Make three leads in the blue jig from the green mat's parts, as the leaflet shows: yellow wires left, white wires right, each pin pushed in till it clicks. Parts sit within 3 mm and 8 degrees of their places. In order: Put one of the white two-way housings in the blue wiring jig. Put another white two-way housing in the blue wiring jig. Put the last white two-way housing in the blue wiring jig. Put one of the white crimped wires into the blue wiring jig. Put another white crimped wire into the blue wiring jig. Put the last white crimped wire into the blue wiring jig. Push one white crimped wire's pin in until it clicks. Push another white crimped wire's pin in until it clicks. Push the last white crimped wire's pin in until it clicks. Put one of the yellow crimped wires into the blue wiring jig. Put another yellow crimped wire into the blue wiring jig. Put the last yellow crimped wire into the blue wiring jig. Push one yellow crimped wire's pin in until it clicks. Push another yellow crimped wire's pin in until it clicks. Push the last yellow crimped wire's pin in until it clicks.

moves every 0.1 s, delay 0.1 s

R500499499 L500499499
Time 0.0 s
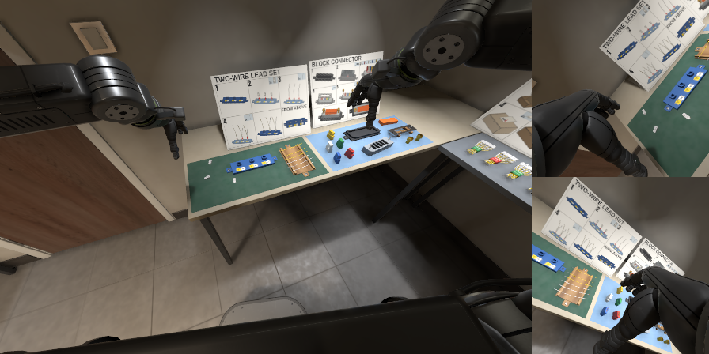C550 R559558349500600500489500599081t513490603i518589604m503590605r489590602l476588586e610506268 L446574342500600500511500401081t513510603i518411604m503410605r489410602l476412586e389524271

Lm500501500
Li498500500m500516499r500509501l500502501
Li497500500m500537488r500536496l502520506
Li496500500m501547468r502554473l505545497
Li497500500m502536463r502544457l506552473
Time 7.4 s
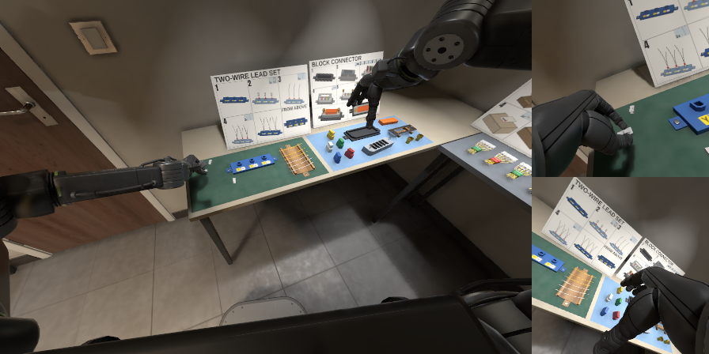C550 R559559349500600500489500599081t513490603i518589604m503590605r489590602l476588586e610506268 L446623363525592530538519409002t513472604i513451605m505463561r492466554l482467549e392556283

L540481514511524529500
L540482514511524529500e531486528
L540485514511524529500e532485526
L540487514511524529500e535486526
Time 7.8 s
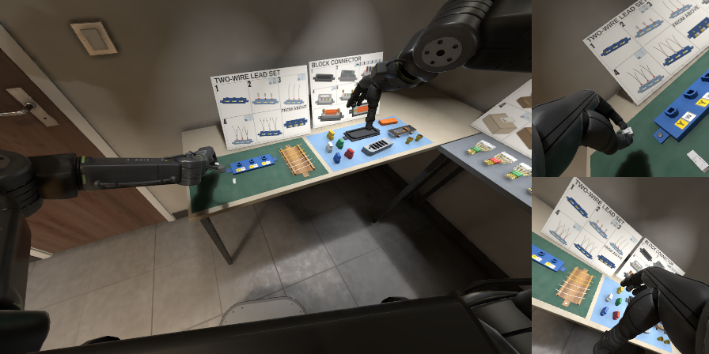C550 R559559349500600500489500599081t513490603i518589604m503590605r489590602l476588586e610506268 L456619367507593535509535407002t513472604i513451605m505463561r492466554l482467549e399553289

L540491513511524529500e536487524
L540493513511523528500
L540495513511523528500
L540497513511523528500e533501517
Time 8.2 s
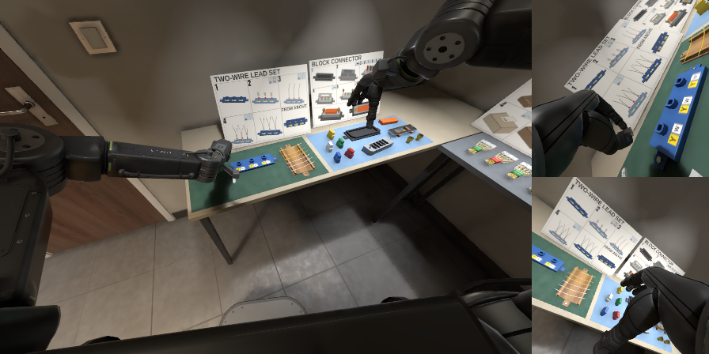C550 R559558349500600500489500599081t513490603i518589604m503590605r489590602l476588586e610506268 L468615372489588546474543413002t513472604i513451605m505463561r492466554l482467549e409547297

L539499513511524529500e533505516
L539502513511524529500e532508514
L538504513511524529500e532510513
L538508513511524528500e530515511
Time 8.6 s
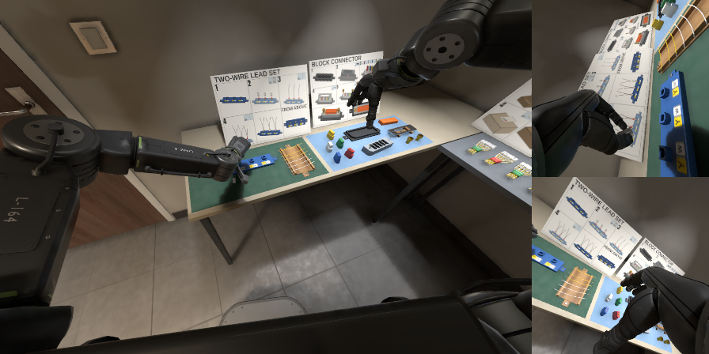C550 R559558349500600500489500599081t513490603i518589604m503590605r489590602l476588586e610506268 L481615378476575562437537431002t513472604i513451605m505463561r492466554l482467549e422549303

L538509513511524528500e528519508
L537511513511524528500e527523507
L536512512510523527500e525525505
L533513511510521525500e523527503
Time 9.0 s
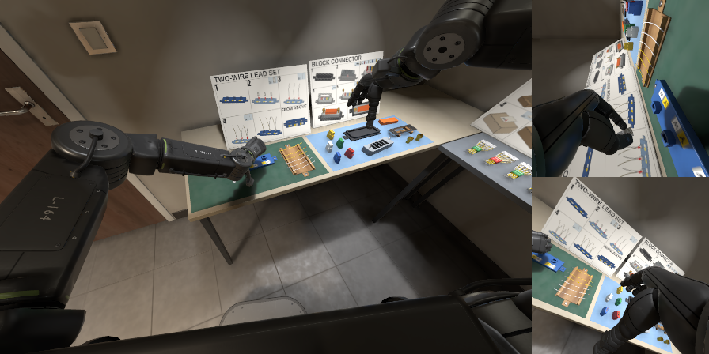C550 R559558349500600500489500599081t513490603i518589604m503590605r489590602l476588586e610506267 L493618383473559576414520454002t513472604i513451605m505463561r492466554l482467549e431554305

L526516508508517520500e518529501
L518520505506513514500e513531499
L509522502e506532496
L503521501e503528495
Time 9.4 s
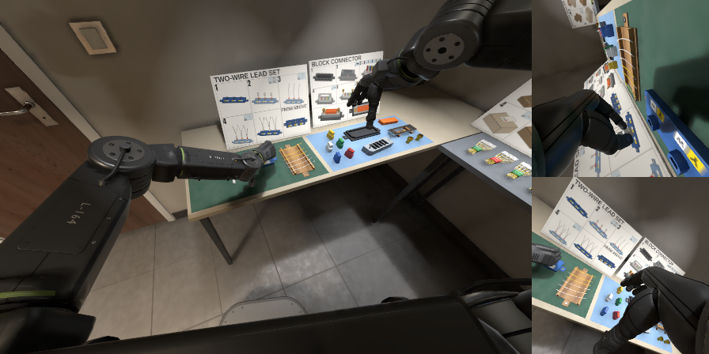C550 R559558349500600500489500599081t513490603i518589604m503590605r489590602l476588586e609506267 L500622385475549584405507468002t513472604i513451605m505463561r492466554l482467549e435560306

L500515500501501501500
hold
hold
hold
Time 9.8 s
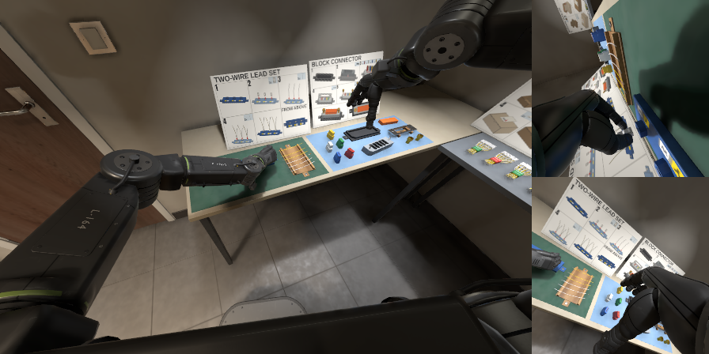C550 R559558349500600500489500599081t513490603i518589604m503590605r489590602l476588586e610506267 L501627386476548585405505470002t513472604i513451605m505463561r492466554l482467549e436568305

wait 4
L498499498
hold
hold
hold
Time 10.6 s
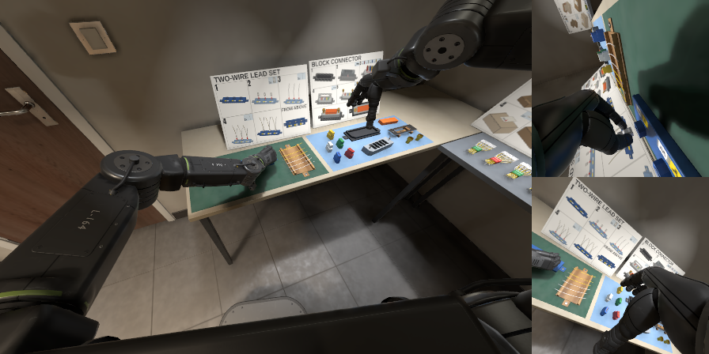C550 R559558349500600500489500599081t513490603i518589604m503590605r489590602l476588586e609506267 L500627385476547585405505470002t513472604i513451605m505463561r492466554l482467549e436568304

L499499499
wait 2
L499501499
L499503499500500501500
L500505499
L500505500
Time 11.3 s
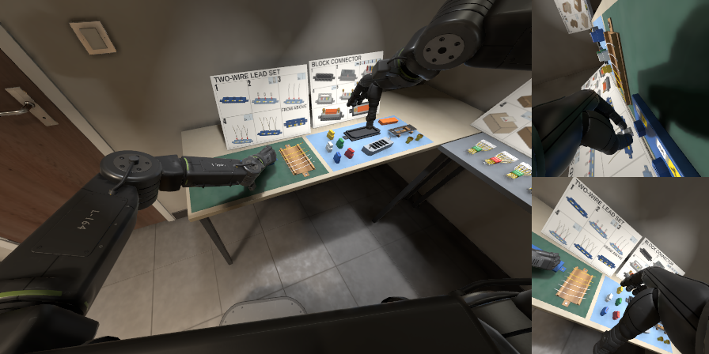C550 R559558349500600500489500599081t513490603i518589604m503590605r489590602l476588586e609506267 L500627385476547585405505470002t513472604i513451605m505463561r492466554l482467549e436568304

L500505500
L499504499
hold
hold
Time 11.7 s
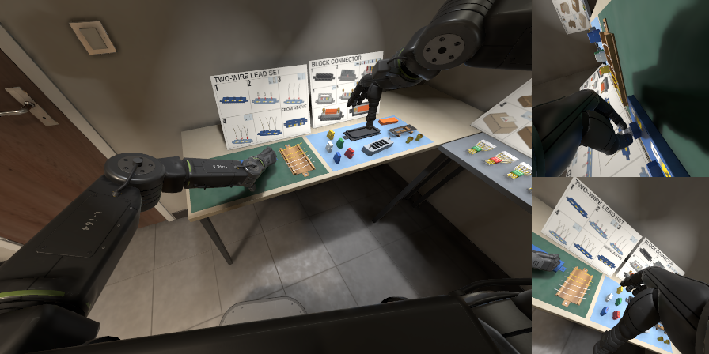C550 R559558349500600500489500599081t513490603i518589604m503590605r489590602l476588586e609506267 L500629386476547585405504470002t513472604i513451605m505463561r492466554l482467549e437569304

hold
hold
Lt500499500
Lt500501500i500501500
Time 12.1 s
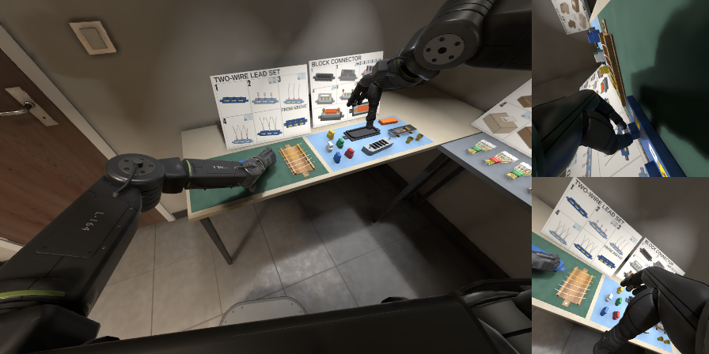C550 R559558349500600500489500599081t513490603i518589604m503590605r489590602l476588586e609506267 L500630386476547585405504470002t513472604i513451605m505463561r492466554l482467549e437570304

Li500499500
Lt500502500i500498500
Lt500503500i500497500
Lt500502500i499496500
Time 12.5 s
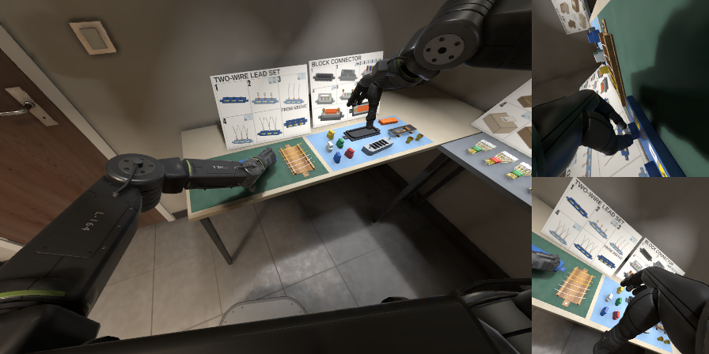C550 R559558349500600500489500599081t513490603i518589604m503590605r489590602l476588586e609506267 L500630386476547585405504470004t513473604i513450605m505463561r492466554l482467549e437570304

Lm500500501r500500501l500500501
hold
Li500499500
Lr500500501
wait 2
L501488496t500501500
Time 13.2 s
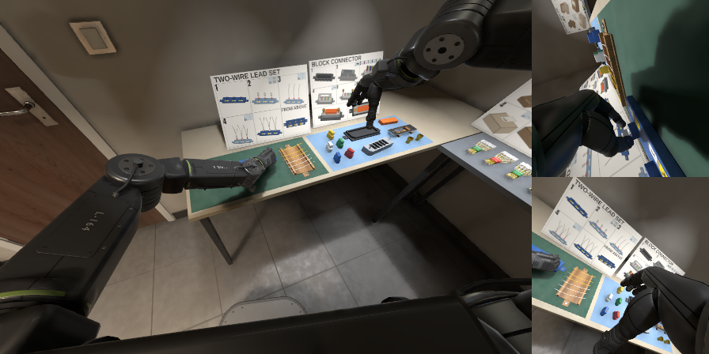C550 R559558349500600500489500599081t513490603i518589604m503590605r489590602l476588586e609506267 L500630386476547585405504470007t513475604i513447605m505463562r492466555l482467550e437570304

L501477492
L502470488
L502471486
L502479489
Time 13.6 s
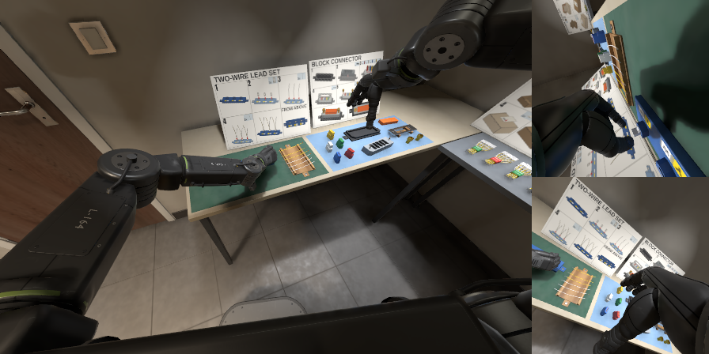C550 R559558349500600500489500599081t513490603i518589604m503590605r489590602l476588586e609506267 L501624383476547585405505470008t513476604i513447605m505463562r492466555l482467550e434564305

L501488493
hold
hold
hold
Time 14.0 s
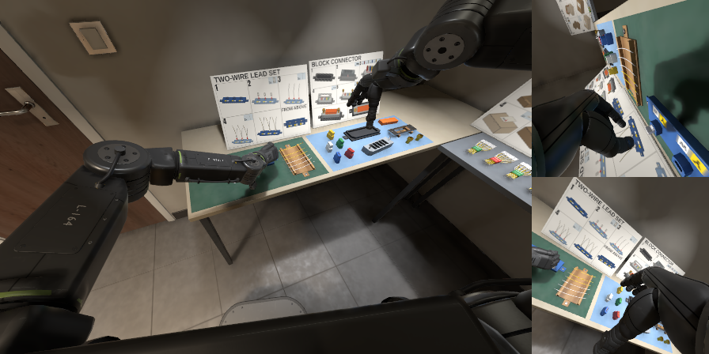C550 R559558349500600500489500599081t513490603i518589604m503590605r489590602l476588586e609506268 L502620381476547585405504470008t513476604i513447605m505463562r492466555l482467550e433562305

B500500501
B503500507
B509500518
B515499532
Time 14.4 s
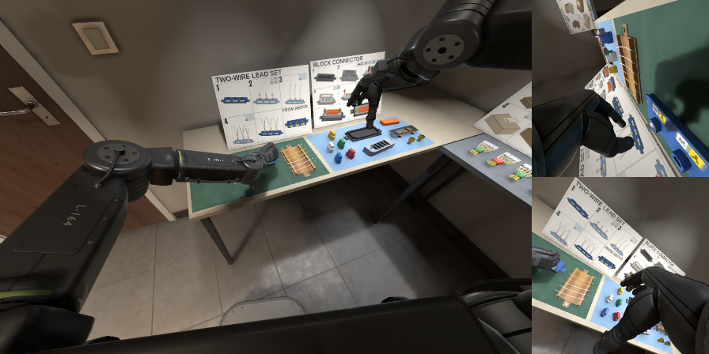C550 R559558349500600500489500599081t513490603i518589604m503590605r489590602l476588586e609506269 L501619382475547585405504470008t513476604i513447605m505463562r492466555l482467550e433562306

L498501502500501500500 B521499546
B526500557
B531500566
B534500573
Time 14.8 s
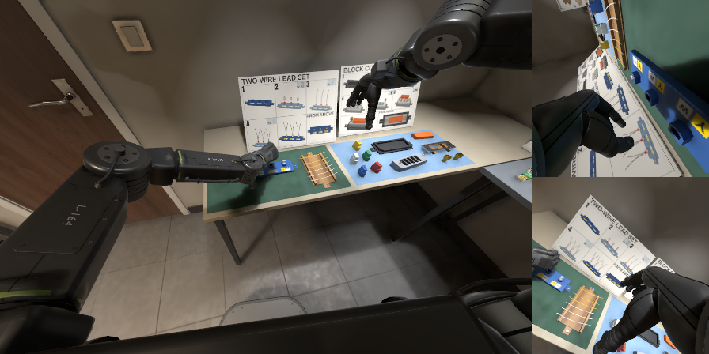C550 R559558349500600500489500599081t513490603i518589604m503590605r489590602l476588586e609505268 L501620382476547585405504471008t513476604i513447605m505463562r492466555l482467550e432562305

L499499498 B535501578
B536501579
B536500578
B535500575
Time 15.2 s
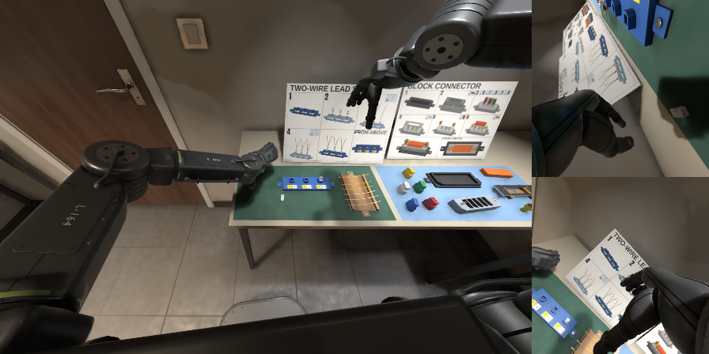C550 R559558349500600500489500599081t513490603i518589604m503590605r489590602l476588586e609505267 L502620381476547585404504471008t513476604i513447605m505463562r492466555l482467550e433562305

B531501569
B527500560
B523500550
B518500538
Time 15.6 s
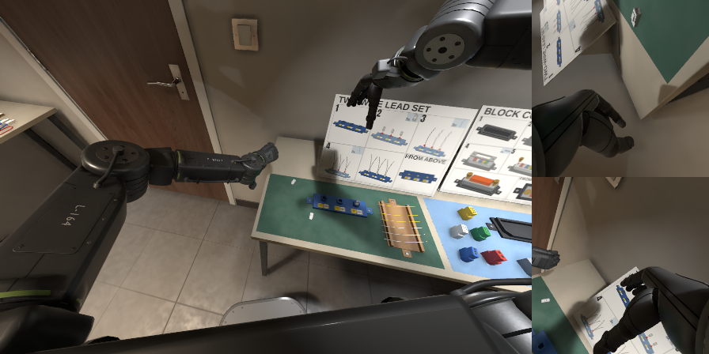C551 R559558349500600500489500599081t513490603i518589604m503590605r489590602l476588586e610506267 L502620381476547585404504471008t513476604i513447605m505463562r492466555l482467550e433562304

B511500524
B504499511
hold
hold
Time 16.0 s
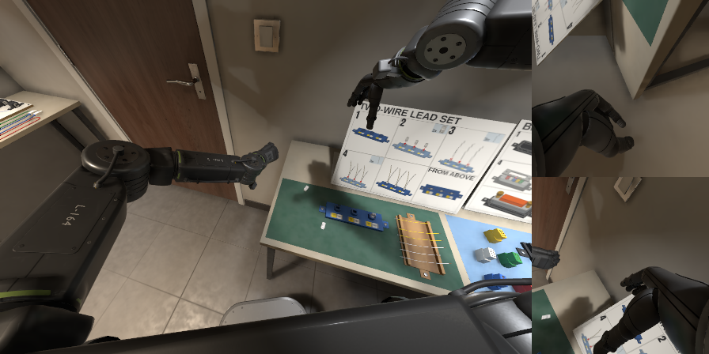C551 R559558348500600500489500599081t513490603i518589604m503590605r489590602l476588586e610506266 L502620381476547585404504471008t513476604i513447605m505463562r492466555l482467550e433562304

hold
hold
hold
hold
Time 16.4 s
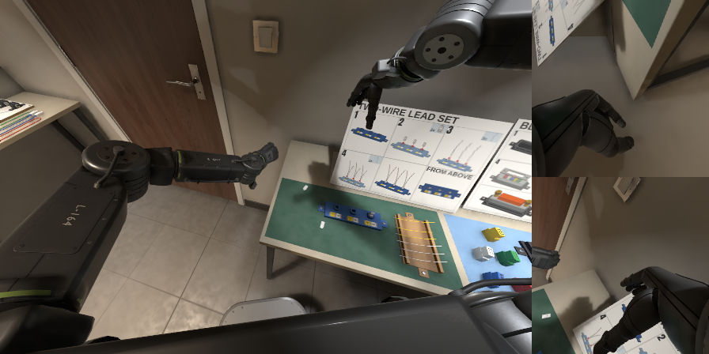C550 R559558349500600500489500599081t513490603i518589604m503590605r489590602l476588586e609506267 L502620381476547585404504471008t513476604i513447605m505463562r492466555l482467550e433562305

hold
hold
Ri499500500m500494500r500499500
Ri497500500m500472495r500483501l501493503
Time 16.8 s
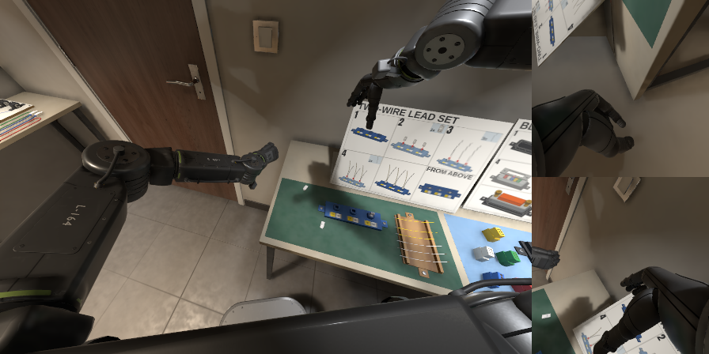C550 R559558349500600500489500599081t513490603i518589604m503588605r489590602l476588586e609506268 L502620381476547585404504471008t513476604i513447605m505463562r492466555l482467550e433562305

Ri496500500m501453477r501456489l503469505
Ri496500500m502457464r502447464l506449488
Rm502476467r502464455l505454464
Rr501487468l505478461
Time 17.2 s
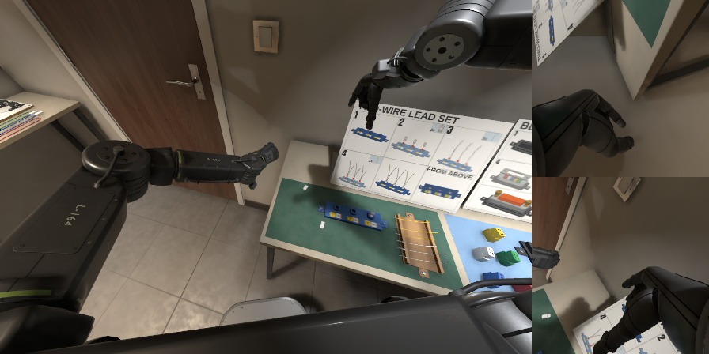C550 R559558349500600500489500599062t513490603i513588604m505540577r491538580l479544584e610506267 L502620381476547585404504471008t513476604i513447605m505463562r492466555l482467550e433562305

Rm500498493r501499488l501497476
Rm500499495l500501494
R499499499501500500500t500502501i500497501m500500496r500501497l500500497
R502497501505502502500t500508501i500492501l500500498
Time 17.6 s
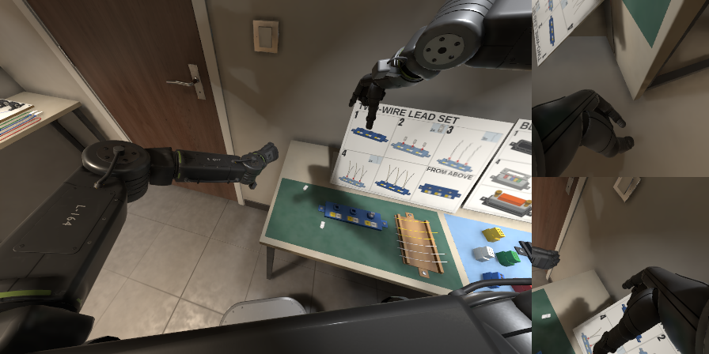C550 R559558349500600500489500599059t513490603i513587605m505536563r492534558l483533552e610506267 L502620381476547585404504471008t513476604i513447605m505463562r492466555l482467550e433562305

R505494504510505505500t500511501i500488501
R511490508518509508500t500512501i500490500r500500499
R515487511524512511500
R518486512529512514500i500494499
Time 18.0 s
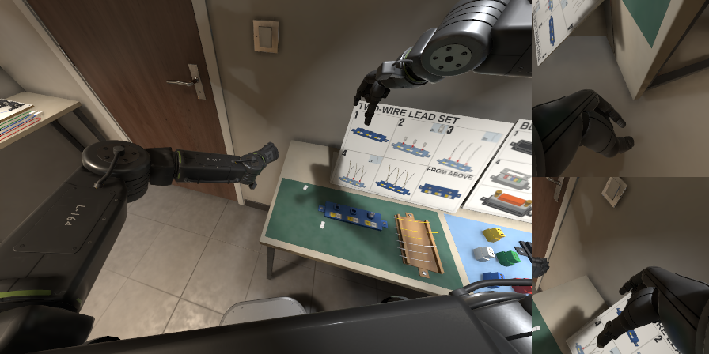C550 R561557351495599511496488599041t513502606i513574606m505537562r492534556l482533550e612507265 L502620381476547585404504471008t513476604i513447605m505463562r492466555l482467550e433562305

R519487512532511516500t500503498i500490499
R519489511533509517500t500507499i500489500
R519491510534507517500t500510500i500488500
R518496508534504517500t500511500i500490500
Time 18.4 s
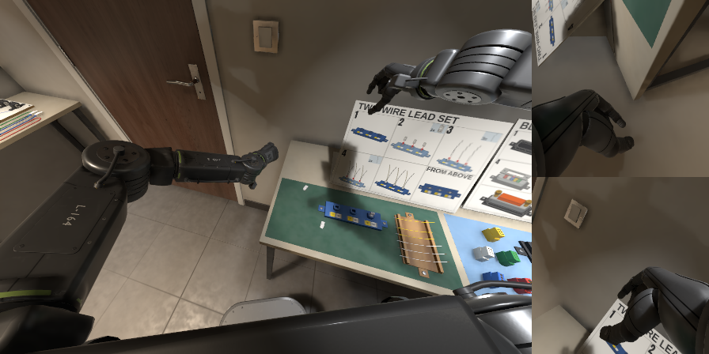C550 R567552357481586548513454588027t513510605i513562605m505537562r492534556l482533550e623526259 L502620381476547585404504471008t513476604i513447605m505463562r492466555l482467550e433562305

R516503506533499517500t500511500i500495500
R512514505531492517500t500510500i500496500
R506526504527484516500t500502499i500495499
R497539503520477513500t501510497i502485496m500500498r500500498l500500499
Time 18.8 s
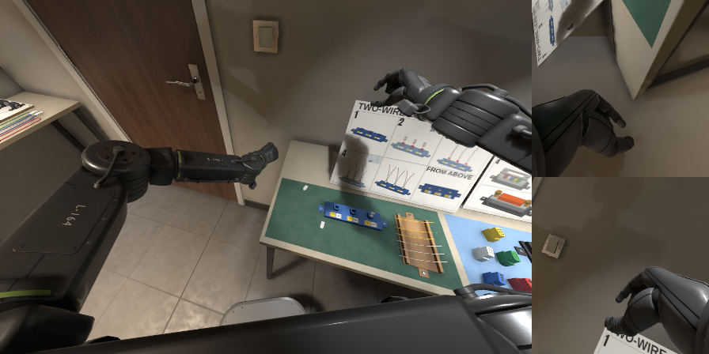C550 R571554360464561571519431570012t513521605i513555605m505537562r492534556l482533550e628560255 L502620381476547585404504471008t513476604i513447605m505463562r492466555l482467550e432562305

R488549502513471509500t500503500i499500500m501500500r500500499l500500501
R480555501504467504500t500509498i501495498m500500499r500500499l500500499
R475556500498465501500t499497501i499508502m500500501r500500501l500500501
R475553499493467498500t499498501e501472526
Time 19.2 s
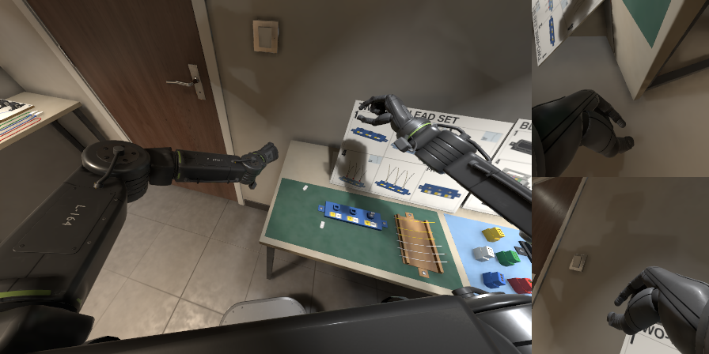C550 R566567361441551563506425566003t513527603i514549604m505537561r492534555l482533550e626572253 L501620381476547585404504471008t513476604i513447605m505463562r492466555l482467550e432562305

R478549497490470496500e498478529
R479549496487472492500e494489531
R478551495483472489500
R476554494481471485500
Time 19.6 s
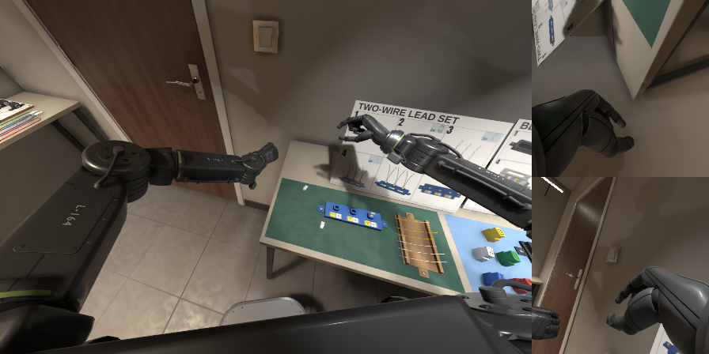C550 R557585360426559532477433571010t512524605i513555605m505537562r492534556l482533550e625566264 L502620381476547585404504471008t513476604i513447605m505463562r492466555l482467550e433562305

R475555494479472482500
R476554494479473480500
R478553495479476478500
R480551495479478476500
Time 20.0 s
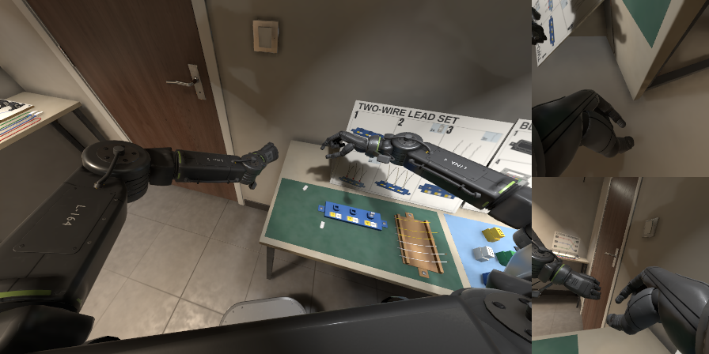C550 R550600358432573500449453572010t512524605i513555605m505537562r492534556l482533550e621568273 L502620381476547585404504471008t513476604i513447605m505463562r492466555l482467550e433562305

R482549495480480473500
R485546495483483473500
R488542496487487477500
R492537497491491483500
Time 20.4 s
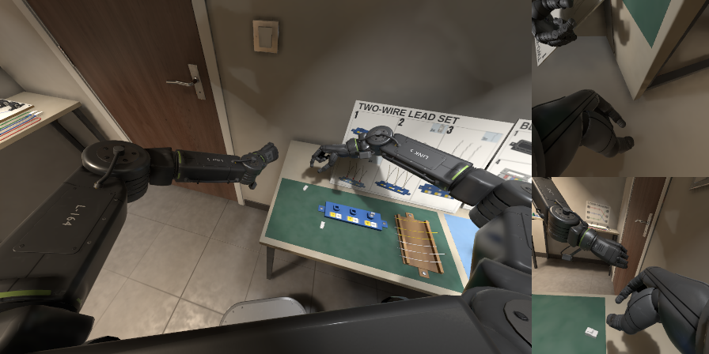C550 R545618355459586469424487564010t512524605i513555605m505537562r492534556l482533550e611570289 L502620381476547585404504471008t513476604i513447605m505463562r492466555l482467550e433562305

R495531498495495490500
R497524498
hold
R499507498500500499500
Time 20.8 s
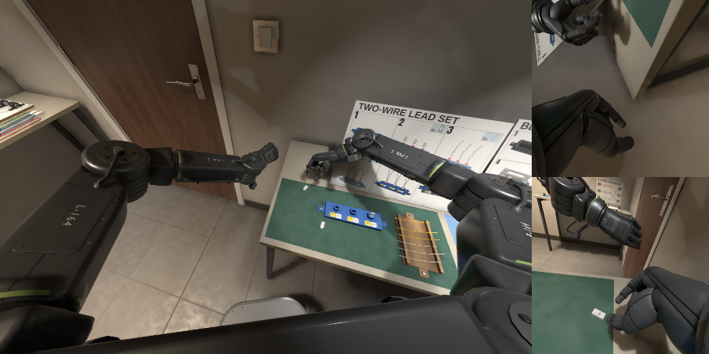C550 R545627355468587463421497561010t512524605i513555605m505537562r492534556l482533550e607572292 L502620381476547585404504471008t513476604i513447605m505463562r492466555l482467550e433562305

hold
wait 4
R499498499
R498498498
hold
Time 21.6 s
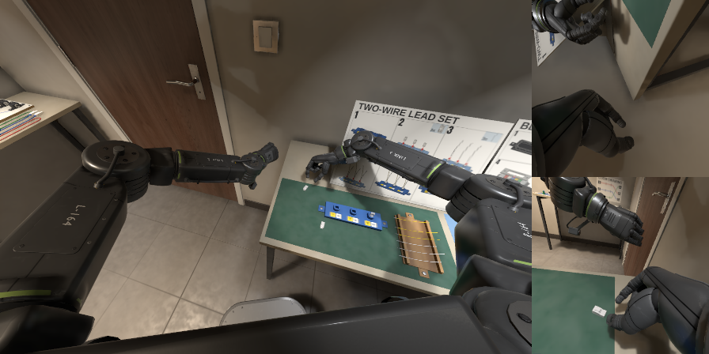C550 R545627355468587463421497561010t512524605i513555605m505537562r492534556l482533550e607572292 L502620381476547585404504471008t513476604i513447605m505463562r492466555l482467550e433562305

hold
hold
hold
R495506495
R490513491
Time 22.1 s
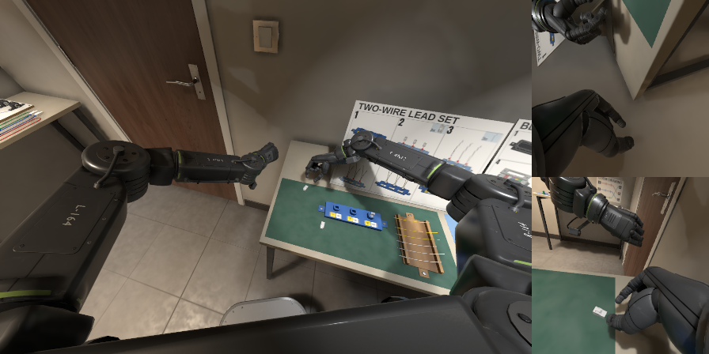C550 R544627354468587463421497561010t512524605i513555605m505537562r492534556l482533550e607572292 L502620381476547585404504471008t513476604i513447605m505463562r492466555l482467550e433562305

R488518488
R488518488
R491515489
R493512491
